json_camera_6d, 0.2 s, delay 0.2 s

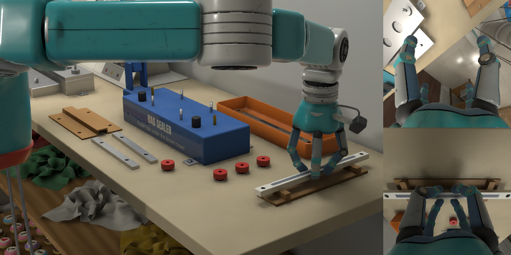R 216 70 1109, 1 93 36, -98 -5 18, 25, tips 0 -19 123, 19 0 124, 0 19 124, -19 0 124. L -416 -235 1508, 2 94 35, 63 26 -73, 126, tips 0 73 123, 73 0 123, 0 -73 123, -73 0 123. Camera 495, -2 -94 -35
{"right": {"position": [0.216, 0.070, 1.109], "rotation": [-0.184, 0.355, -0.916, -0.983, -0.052, 0.177], "gripper": 0.025, "thumb": [0.000, -0.019, 0.123], "index": [0.019, 0.000, 0.124], "middle": [0.000, 0.019, 0.124], "ring": [-0.019, 0.000, 0.124]}, "left": {"position": [-0.416, -0.235, 1.508], "rotation": [0.776, -0.238, 0.584, 0.630, 0.262, -0.731], "gripper": 0.126, "thumb": [0.000, 0.073, 0.123], "index": [0.073, 0.000, 0.123], "middle": [0.000, -0.073, 0.123], "ring": [-0.073, 0.000, 0.123]}}

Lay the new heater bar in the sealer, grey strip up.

{"right": {"position": [0.216, 0.066, 1.108], "rotation": [-0.184, 0.355, -0.917, -0.983, -0.052, 0.177], "gripper": 0.005, "thumb": [0.000, -0.002, 0.115], "index": [-0.005, 0.000, 0.110], "middle": [0.000, -0.006, 0.109], "ring": [0.007, 0.000, 0.109]}, "left": {"position": [-0.416, -0.235, 1.508], "rotation": [0.776, -0.238, 0.584, 0.630, 0.262, -0.731], "gripper": 0.126, "thumb": [0.000, 0.073, 0.123], "index": [0.073, 0.000, 0.123], "middle": [0.000, -0.073, 0.123], "ring": [-0.073, 0.000, 0.123]}}
